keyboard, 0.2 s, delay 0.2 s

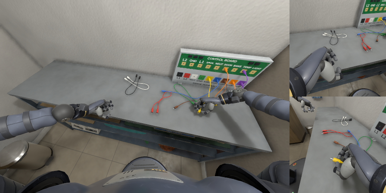R 346 556 312, -40 82 -41, -72 0 69, 1, tips 17 34 107, 19 56 108, 7 45 62, -11 44 56, -22 42 51. L -194 505 280, 57 82 -8, -14 0 -99, 13, tips 17 -27 107, 17 -67 107, 7 -44 74, -10 -40 66, -22 -39 60. Base. Head -2 52. Camera 595, 0 79 62, 100 0 0

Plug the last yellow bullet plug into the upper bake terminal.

R> d7 r21 w18 e4 x1
